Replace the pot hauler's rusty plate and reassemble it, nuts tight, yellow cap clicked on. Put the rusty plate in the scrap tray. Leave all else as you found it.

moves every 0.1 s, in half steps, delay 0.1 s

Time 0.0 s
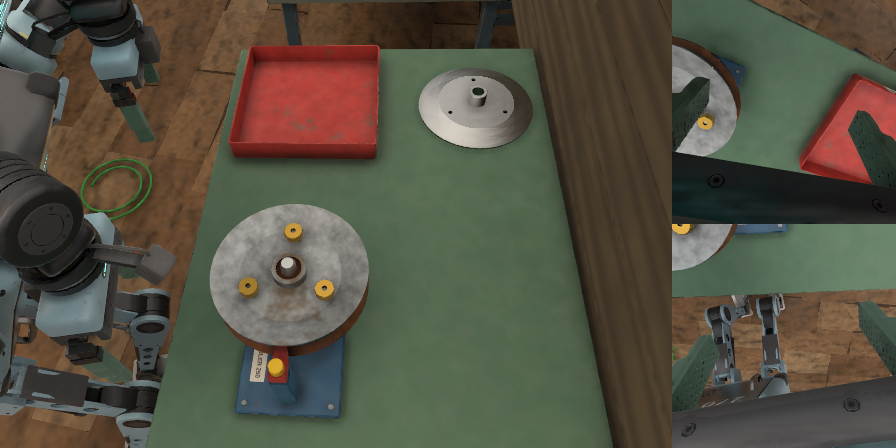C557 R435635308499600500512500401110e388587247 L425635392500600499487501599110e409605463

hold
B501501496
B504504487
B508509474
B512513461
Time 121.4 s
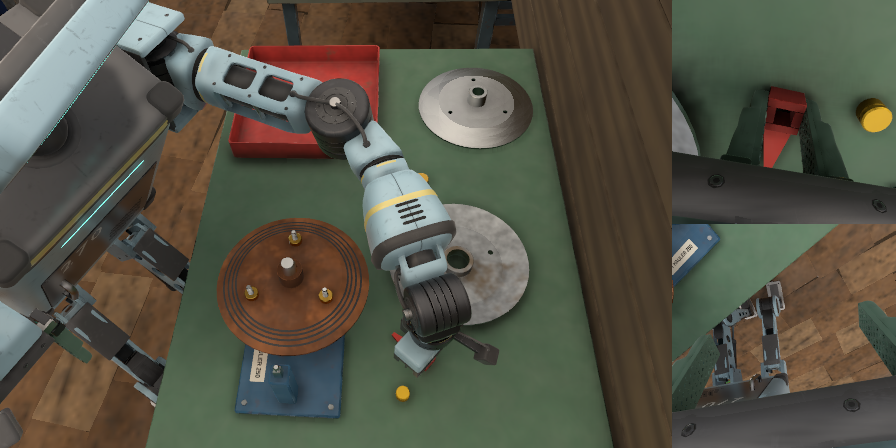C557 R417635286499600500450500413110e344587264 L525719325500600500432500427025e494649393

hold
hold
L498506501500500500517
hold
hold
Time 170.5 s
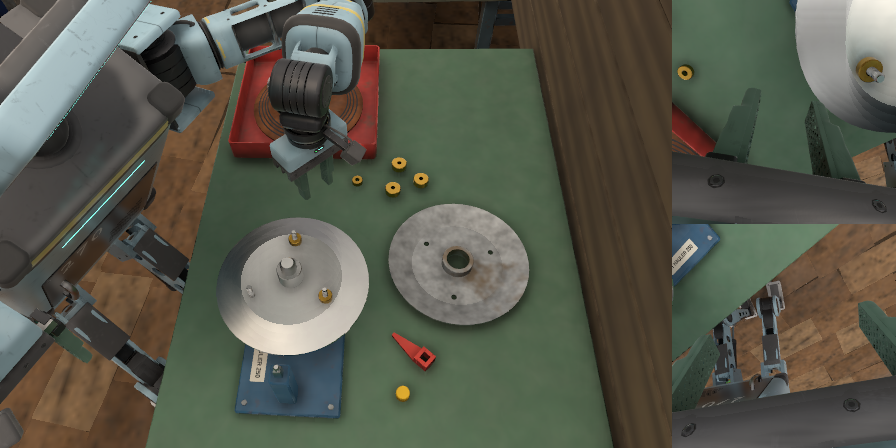C557 R418635286499600500451500413110e344587264 L485679391500600499427500432036e493642466

L553530601500470500500
L550550594500468500500
L543574581502468499500
L534592565502466499500
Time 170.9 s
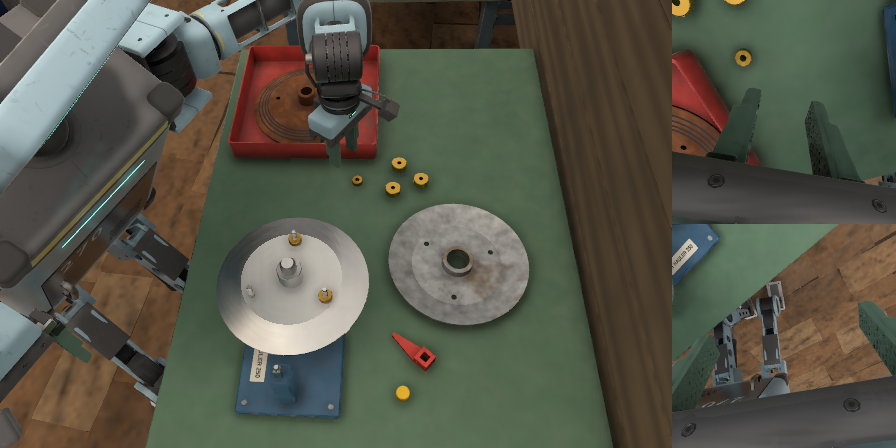C557 R417635286499600500450500413110e344587264 L496689412500600499445499417036e479647486

L524604545500468500500
L514608527500472500500
L506594515500478500500
L502570506500484500500
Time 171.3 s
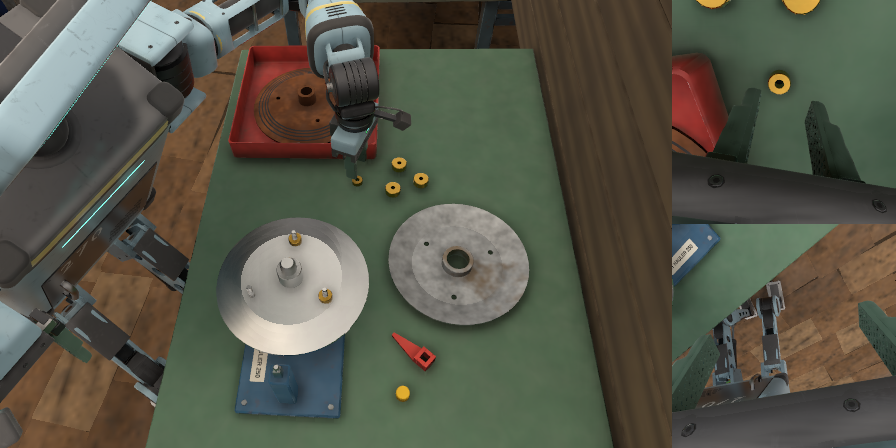C557 R418635286499600500450500413110e344587264 L499711419499600499464499407036e473652491

L500536500
L499512498
hold
hold
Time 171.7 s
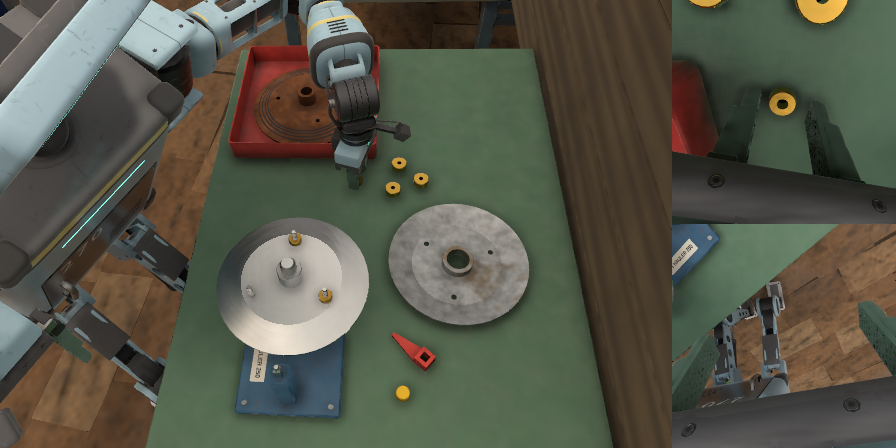C557 R417635286499600500451500413110e344587264 L499716419500600499467499406036e473653491

L501510502
L501520504
L499516502500498500500
L498504501500498500464
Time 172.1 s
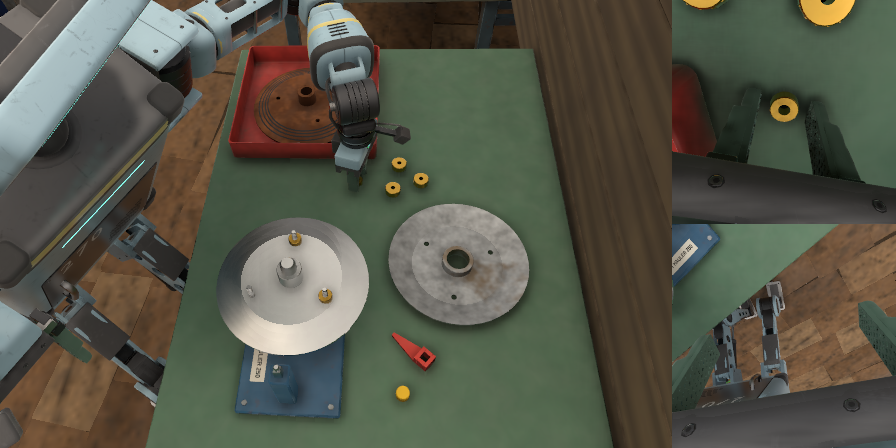C557 R418635286499600500451500413110e344587264 L499719420500600499467499406036e473653491

L500500500
hold
hold
L500498500
L500486500
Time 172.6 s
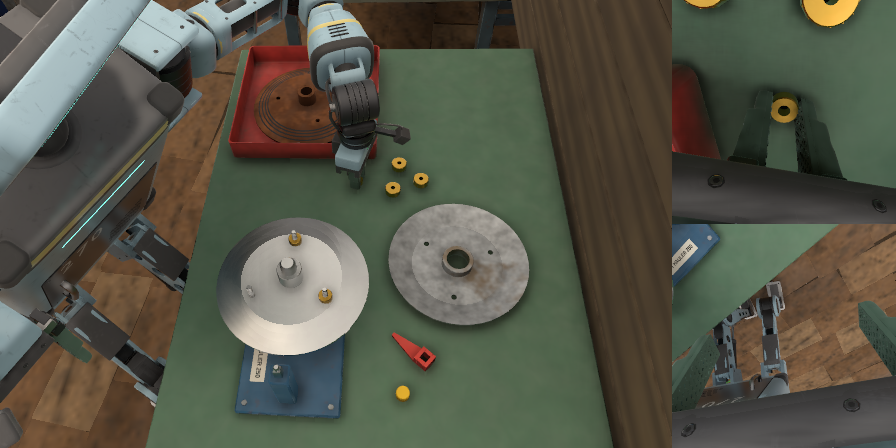C557 R418635286499600500451500413110e344587264 L499719420500600499468499405019e473653491

L499468498500502500500
L499436496500510500500
L498408492500520500500e504478499
L491392482500526500500e514474490
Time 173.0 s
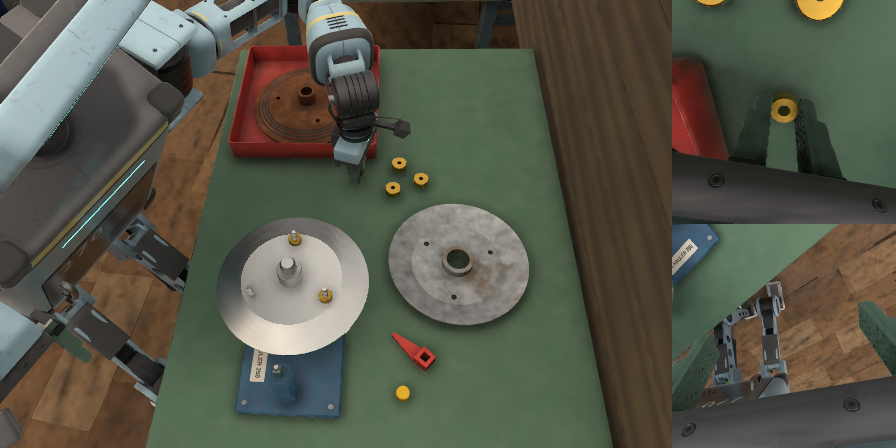C557 R418635286499600500451500413110e344587264 L499709419500600499463499407019e473650492

L482388468500530500500
L471396450502534499500
L462408434502536499500
L453426418500534500500
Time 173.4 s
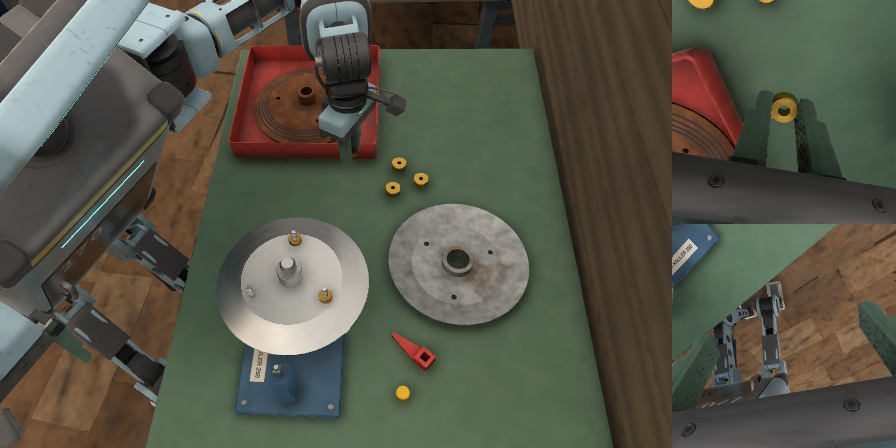C557 R417635286499600500450500413110e344587264 L494686411501600499442500419019e482645483

Re500502500 L448444407501532502500e562466407
L441466398501532502500e560466393
L440480395500530500500e554472384
L438490393498526501500e544476379
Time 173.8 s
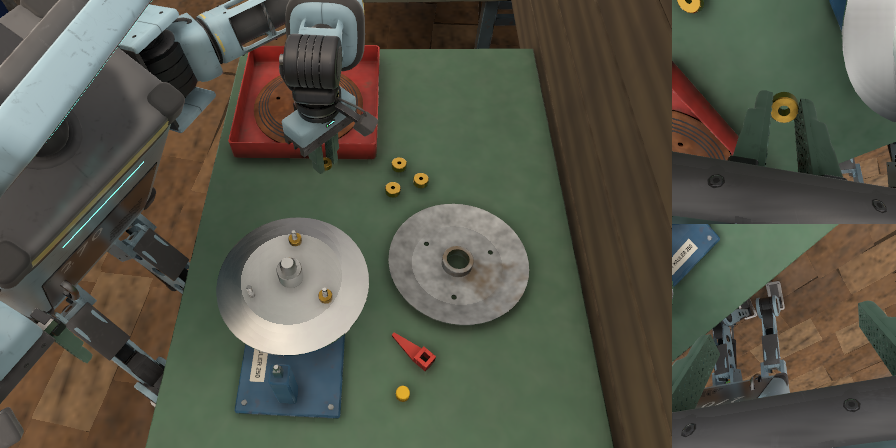C557 R418635286499600500450500413110e344587264 L482675390500600500423500436019e495639460

L438498393498524501500e534482375
L438502393500526500500e523484366
L438504395500526500500e511486366
L438502395498526501500e500490371
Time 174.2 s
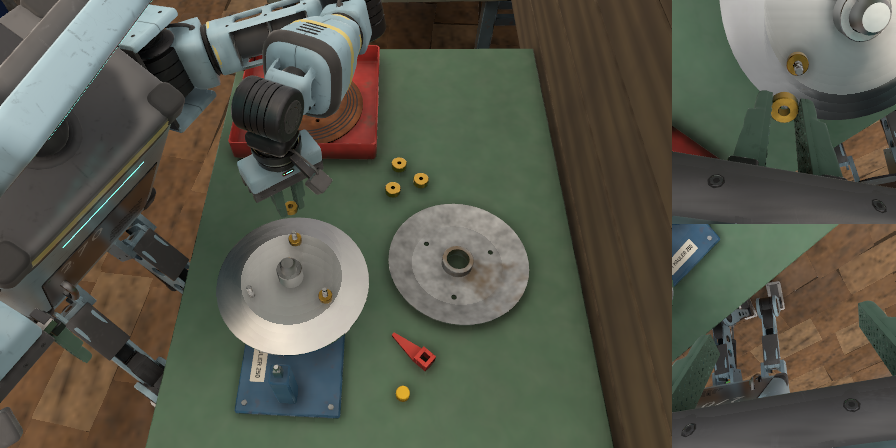C557 R418635286499600500451500413110e344587264 L469674367500600501412501452019e500635431

L441504398498526501500e489490378
L451508416498522501500
L465510437498516501500
L482508468
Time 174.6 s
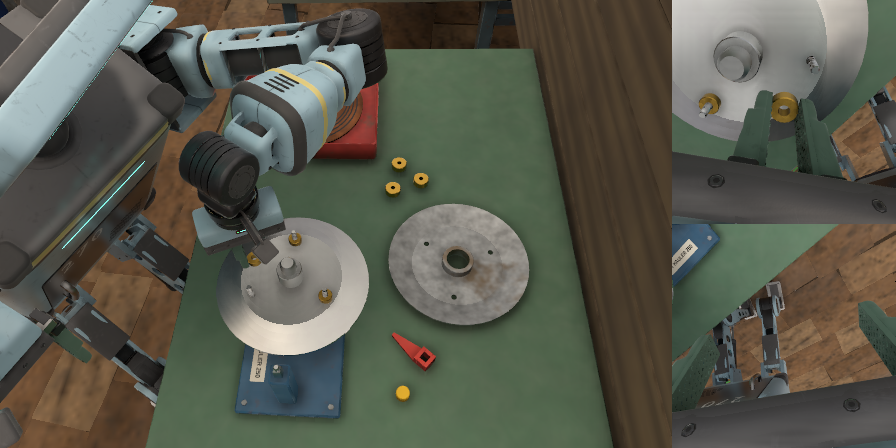C557 R417635286499600500450500413110e344587264 L458676347500600500405500468019e498634409

L495504491500502500500
hold
hold
L499516498
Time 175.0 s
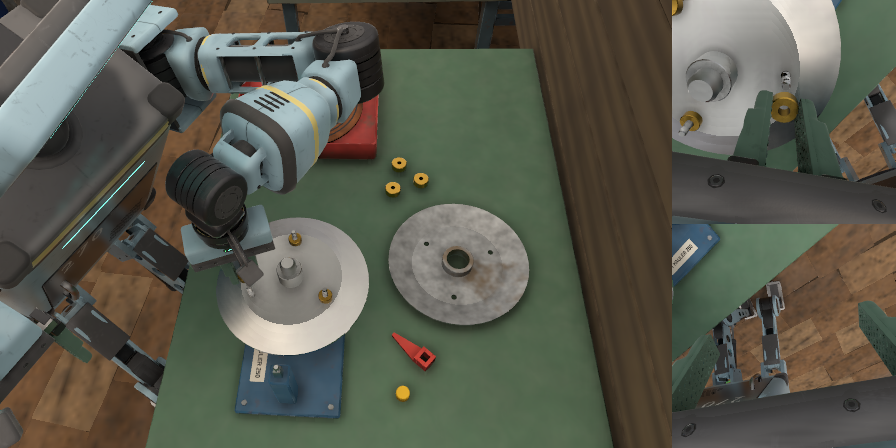C557 R418635286499600500451500413110e344587264 L456676344500600500405500470019e497634408

L499532496
L501538496
L499534498
L500520500
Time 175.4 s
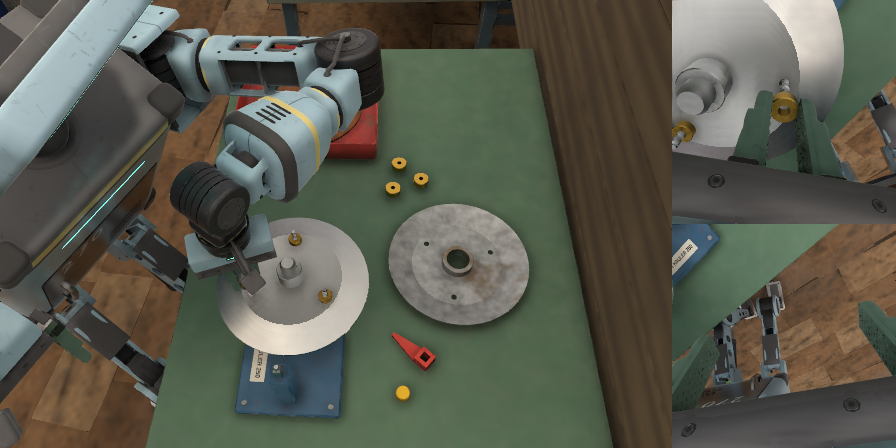C557 R418635286499600500450500413110e344587264 L456683343500600500405500470019e498638407

hold
hold
hold
L500524500
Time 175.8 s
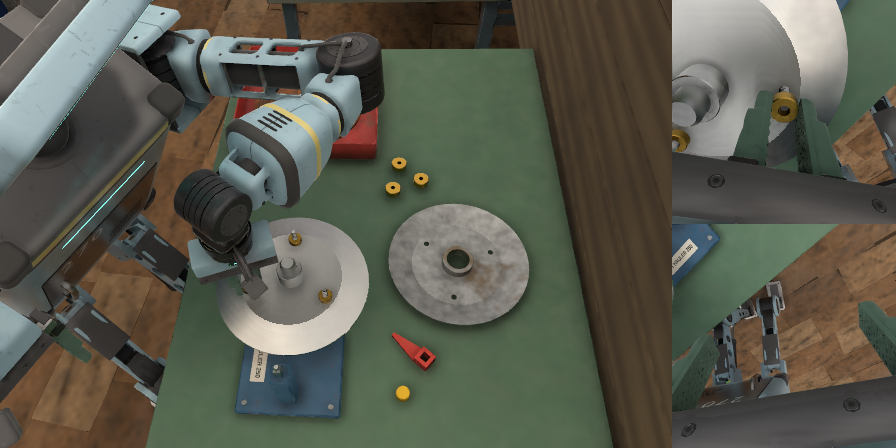C557 R418635286499600500450500413110e344587264 L456684343500600500405500470019e498638407

L500546500
L498536501
L500512500500502500515
L500502500
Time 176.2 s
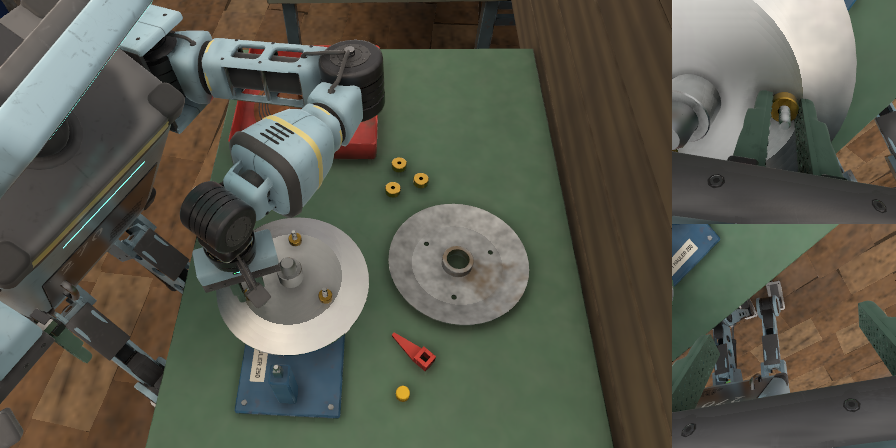C557 R418635286499600500451500413110e344587264 L456691343500600500405500470020e498642407

L500502500500500500500
hold
L500494500
L500470500
